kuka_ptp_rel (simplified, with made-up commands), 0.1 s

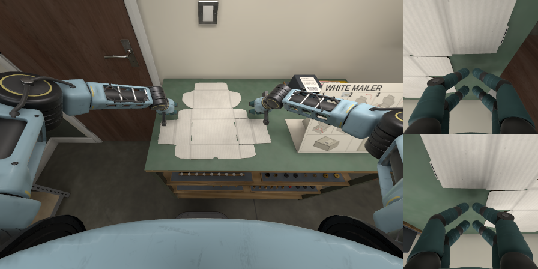R joints 74 46 -100 78 59 -44 -42, 630 -276 895, 50 0 -87, -1 100 0, 5, tips 19 -11 131, 19 10 131, -19 10 131, -19 -10 131. L joints 89 26 -125 78 61 -41 -15, 625 165 893, 50 1 -86, -1 100 0, 4, tips 19 10 131, 19 -10 131, -19 -11 131, -19 10 131. Torso joints 784. Base. Head 0 58. Camera 124 -1 1470, 53 0 -85, 0 -100 0

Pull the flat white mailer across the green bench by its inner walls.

R: PTP_REL {A1 -0.45, A2 -0.35, A3 -0.10, A4 -0.65, A5 -0.19, A6 0.53, A7 0.04}
R: GRIP(5.0)
L: PTP_REL {A1 -0.56, A2 -0.26, A3 -0.09, A4 -0.48, A5 -0.41, A6 0.34, A7 0.30}
L: GRIP(4.6)
